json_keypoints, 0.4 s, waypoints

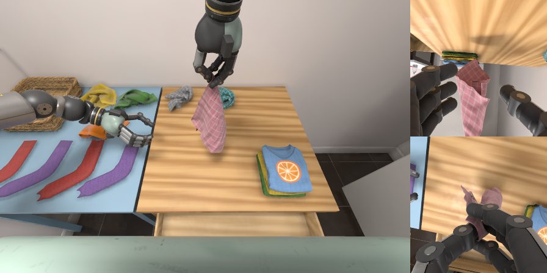R 495 -15 1190, 17 8 -98, 28 -96 -3, 0, tips 0 -4 145, 23 -4 145, 0 11 149, -23 -5 145. L 491 206 964, 0 -87 -50, 100 0 -1, 50, tips 0 34 145, 23 -33 147, 0 -33 146, -23 -33 147. Base. Head 0 54. Camera 127 2 1446, 58 0 -82, 0 -100 0
{"right": {"points": [474.9, -25.0, 1308.1, 492.3, -5.4, 1190.6, 497.9, -24.6, 1189.9], "thumb": [0.0, -4.3, 145.1], "index": [23.0, -3.9, 145.0], "middle": [0.0, 10.9, 148.9], "ring": [-23.0, -4.5, 144.9]}, "left": {"points": [491.2, 310.0, 1023.7, 525.7, 205.9, 963.7, 456.1, 205.8, 964.3], "thumb": [0.0, 34.3, 145.0], "index": [23.0, -32.6, 146.9], "middle": [0.0, -33.0, 146.5], "ring": [-23.0, -32.6, 146.5]}, "base": [0.0, 0.0, 0.000], "head": [0.001, 0.950]}

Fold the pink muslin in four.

{"right": {"points": [475.1, -24.2, 1308.5, 489.8, -5.5, 1190.4, 500.2, -22.5, 1190.7], "thumb": [0.0, 4.4, 140.9], "index": [23.0, -4.1, 144.9], "middle": [0.0, 0.4, 145.0], "ring": [-23.0, -4.1, 144.8]}, "left": {"points": [491.7, 309.9, 1024.0, 526.4, 205.8, 964.1, 456.3, 205.7, 964.7], "thumb": [0.0, 35.0, 145.0], "index": [23.0, -32.7, 146.8], "middle": [0.0, -32.7, 146.8], "ring": [-23.0, -33.4, 146.3]}, "base": [0.4, -0.1, 0.000], "head": [0.003, 0.950]}
